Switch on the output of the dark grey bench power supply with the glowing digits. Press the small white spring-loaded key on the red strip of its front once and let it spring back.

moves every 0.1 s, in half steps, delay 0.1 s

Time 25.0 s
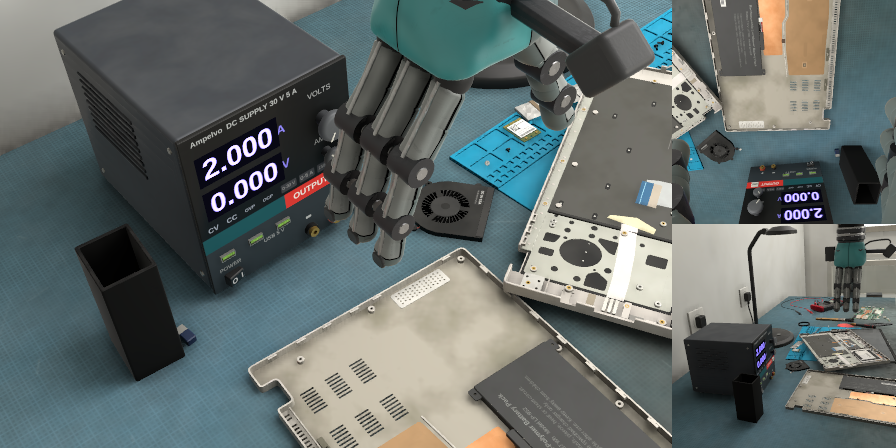C545 R509575336500600500418500442106t500436622i519562623m500562623r481562623

hold
R498504506502498502500t500503500i500496500m500496500r500496500
R499512512504494506500t500507500i500493500m500493500r500493500
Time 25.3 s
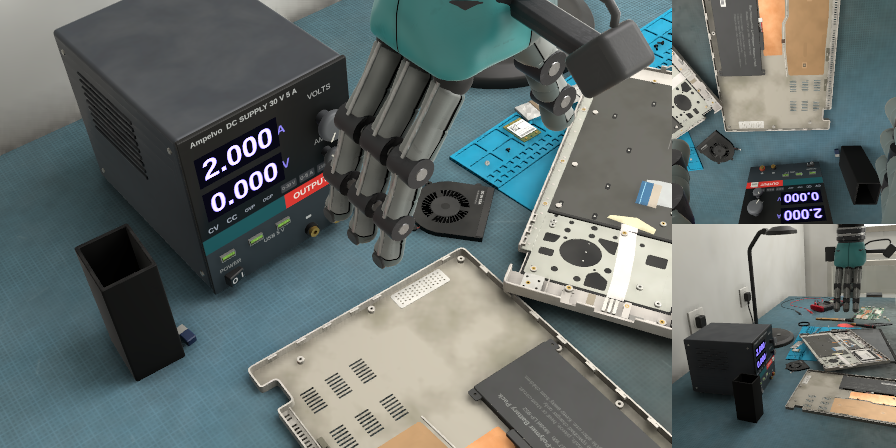C545 R509575336500600500419500442106t500436622i519562623m500562623r481562623

R497520522509490512500t500510500i500491500m500491500r500491500
R494528532511488515500t500510499i500490499m500490499r500490499
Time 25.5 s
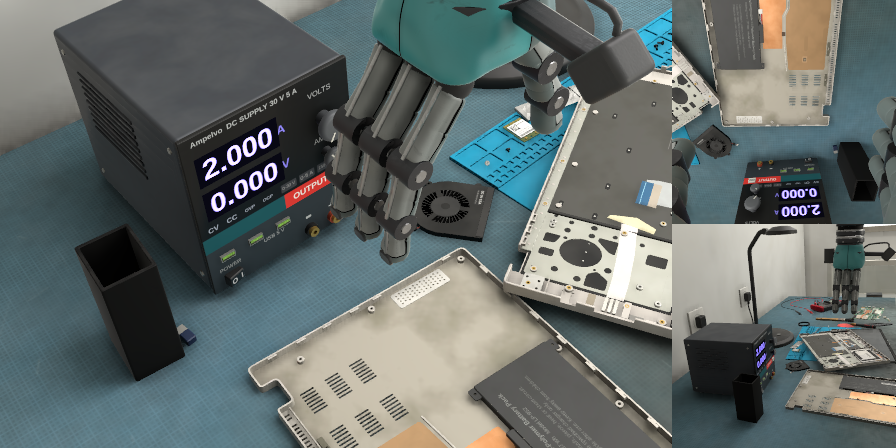C545 R509577338497600502420499440101t500441622i519557624m500557624r481557624

R492536538513486519500t500509499i500490499m500490499r500490499
R494542542517482523500t500508500i500496500m500496500r500496500
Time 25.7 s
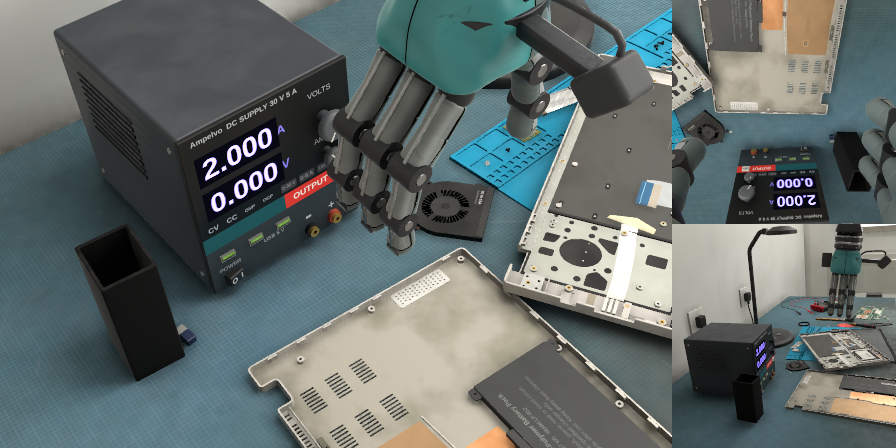C545 R507580342490599506423496436088t500447622i519550623m500550623r481550623

R494544544517480523500t500506500i500496500m500496500r500496500
R492546544517480523500t500501500
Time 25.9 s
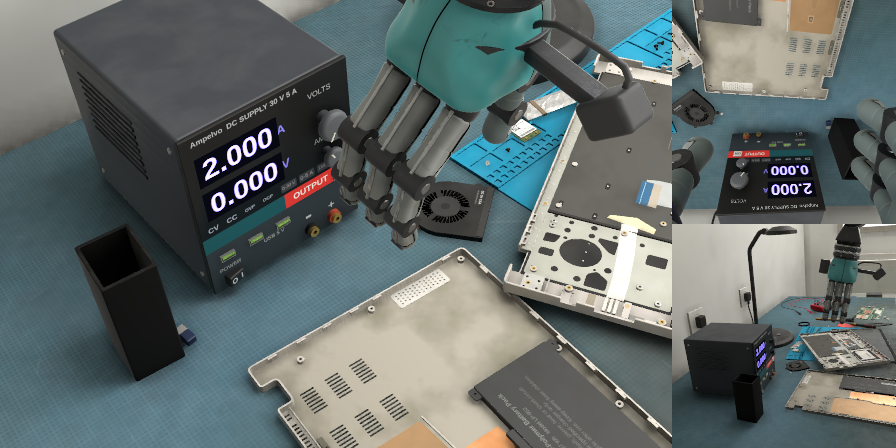C545 R507585347481597512429494430081t500451622i519547623m500547623r481547623

R492546544517482523500t500507501i500492500m500492500r500492500
R492548544517482523500t500498499i500498500m500498500r500498500
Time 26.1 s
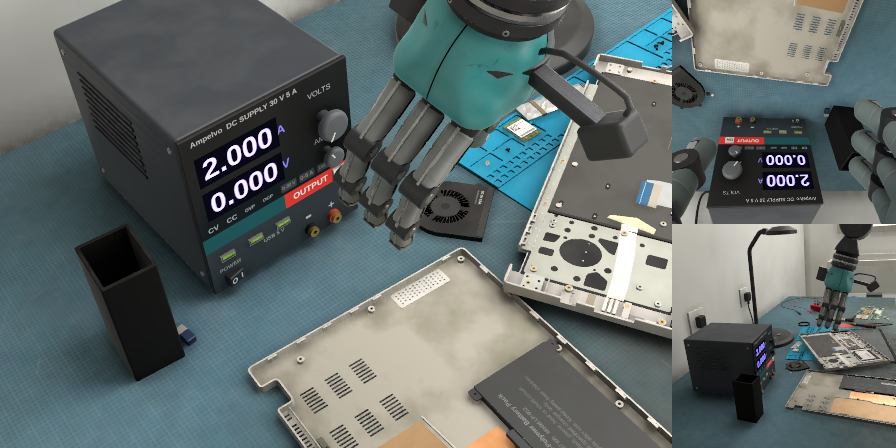C545 R505590351471594516435493425078t500452622i519545623m500545623r481545623

R492548544517480525500t500501499i500499500m500499500r500499500
R492548542517480525500t500502500i500498500m500498500r500498500
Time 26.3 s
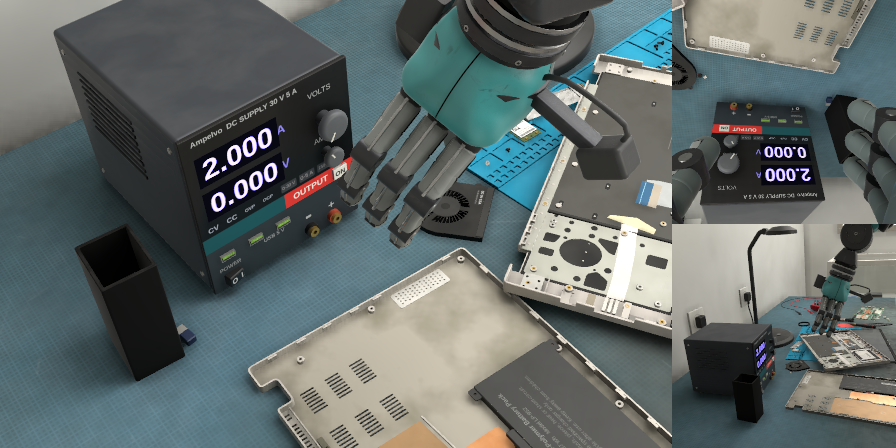C545 R504595356462590519441492420074t500454622i519542623m500542623r481542623

R494548542517482523500t500513500i500493500m500493500r500493500
R492550542517482523500t500501500i500501500m500501500r500501500
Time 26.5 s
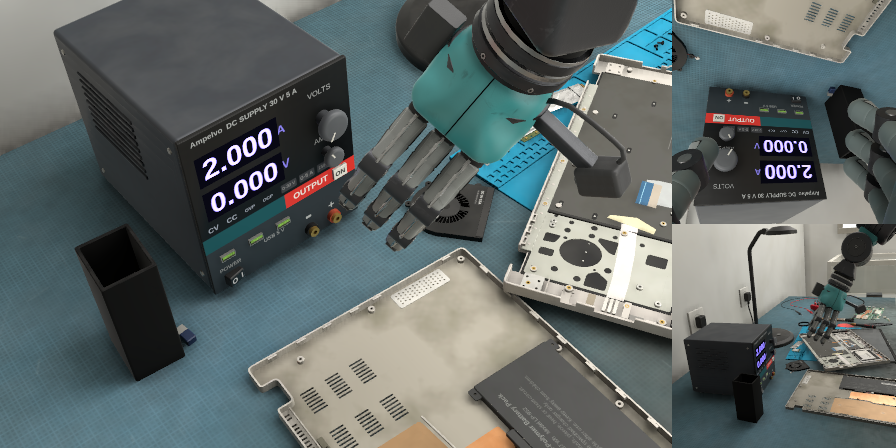C545 R503600361452585522448492415072t500454622i519541623m500541623r481541623

R494550542517482523500t500499500
R494550540517480525500
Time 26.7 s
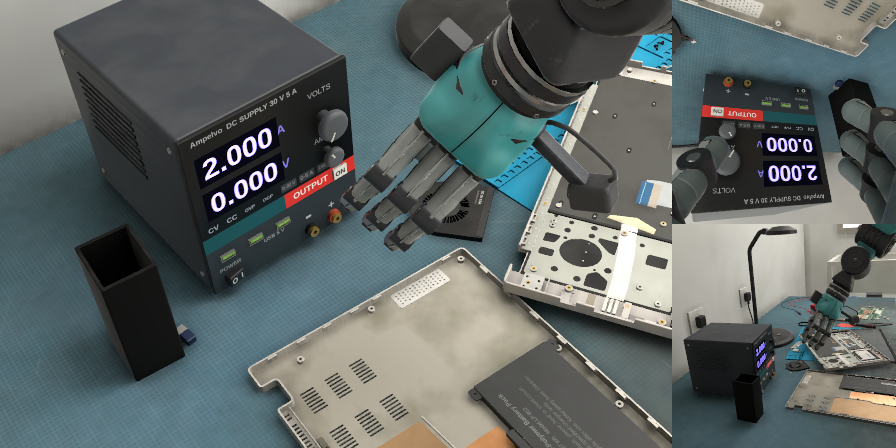C545 R502606366444579523454494411067t500459622i519540623m500540623r481540623

R492548538517482523500
R494544536515484521500
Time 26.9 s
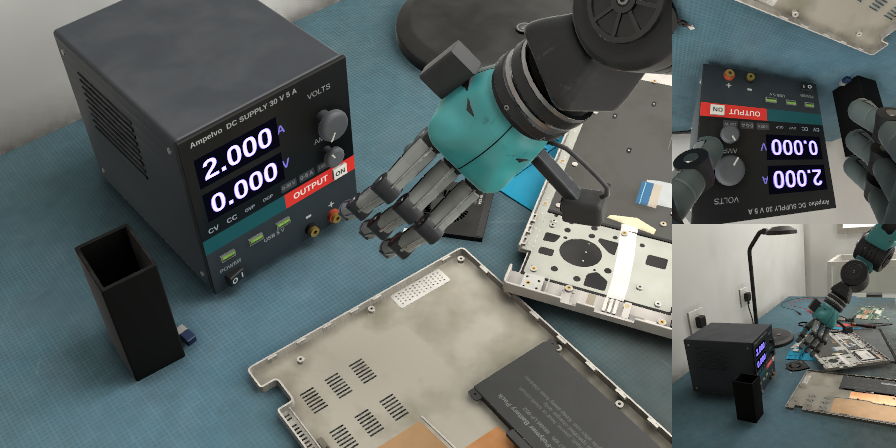C545 R501611371435572524461496408072t500456622i519543623m500543623r481543623

R495536528513486517500
R497528522509490514500
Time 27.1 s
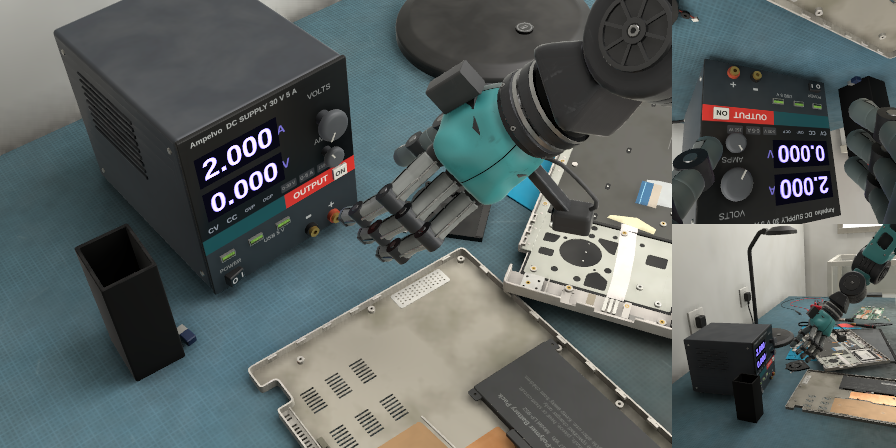C545 R500616374429566524467498406072t500456622i519543623m500543623r481543623

R497516512504494508500
R500506504
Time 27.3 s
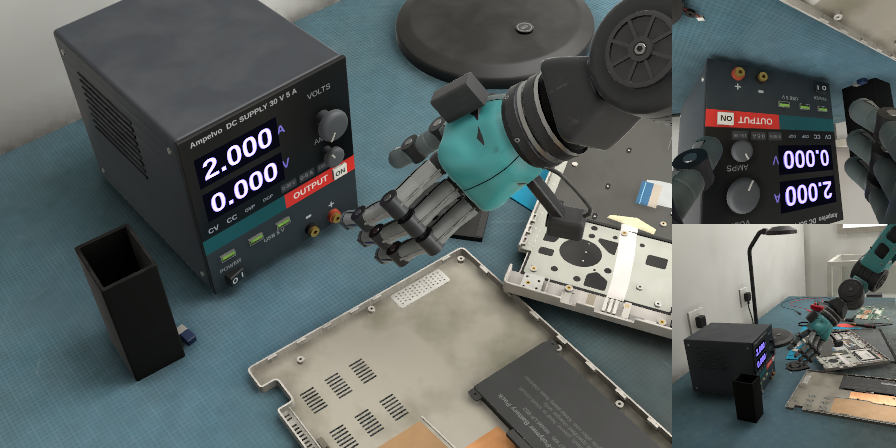C545 R500618377425562523470499405072t500456622i519543623m500543623r481543623

hold
hold
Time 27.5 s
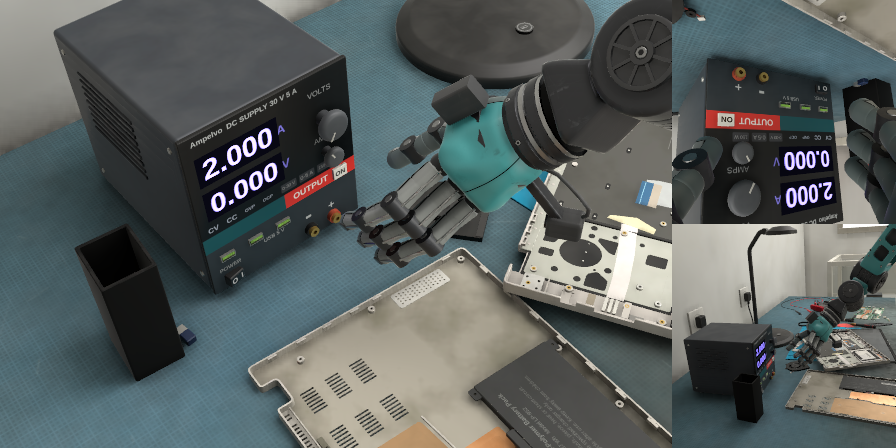C545 R500618377425562523471500404072t500456622i519543623m500543623r481543623

R498502500
R490510499
R482518497
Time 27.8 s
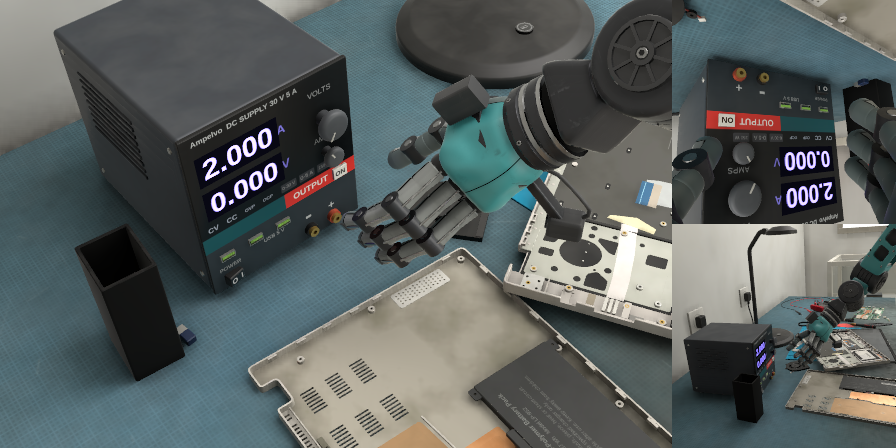C545 R500618377425562523471500404072t500456622i519543623m500543623r481543623

R474524499
R470526504
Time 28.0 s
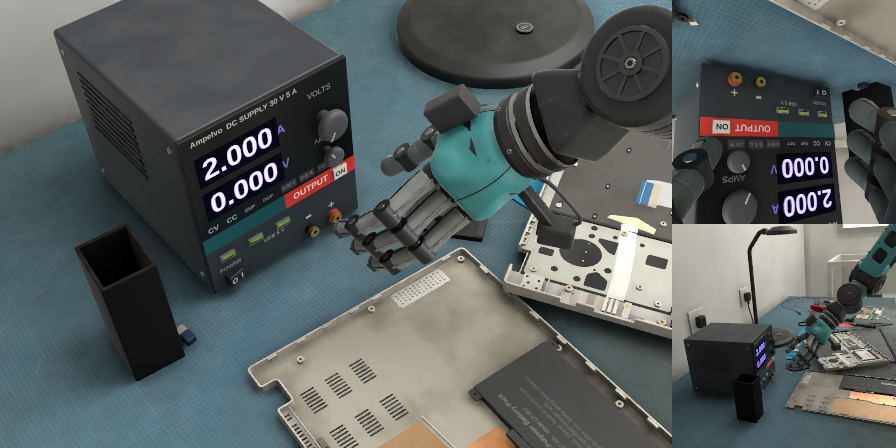C545 R498620376425562523471500404072t500456622i519543623m500543623r481543623

R472522507
R477514513502500500500
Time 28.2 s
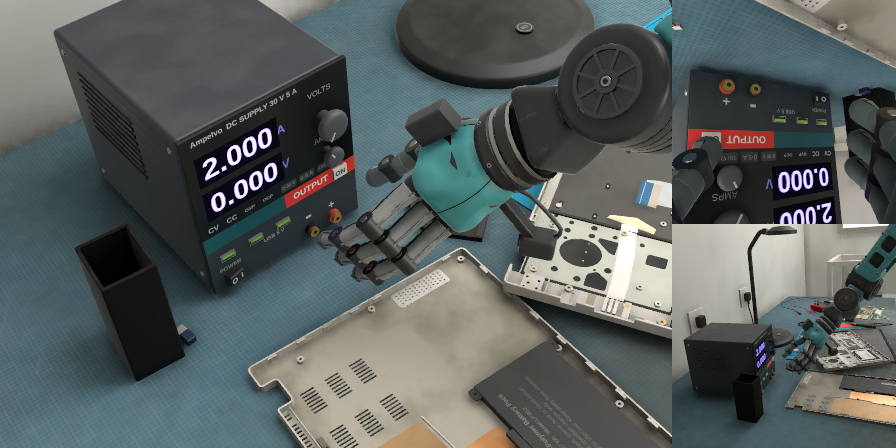C545 R495623377425562523471499404072t500456622i519543623m500543623r481543623

R481506515
R487500513
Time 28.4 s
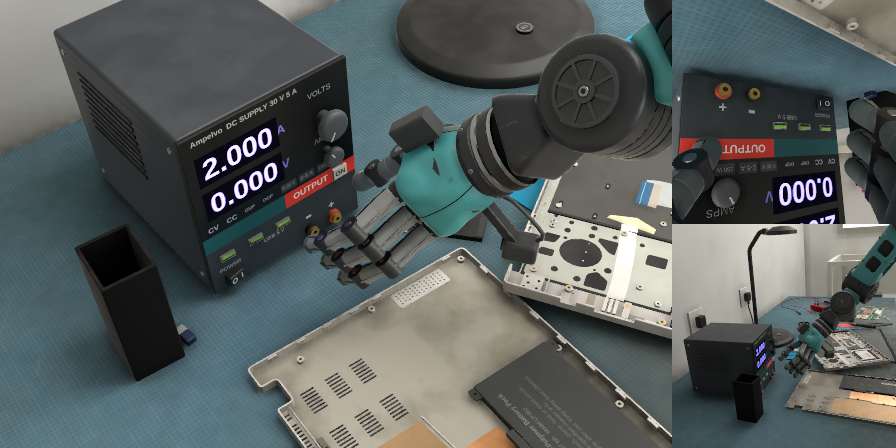C545 R492625378425562523471500404072t500456622i519543623m500543623r481543623

R493500510
R493500510
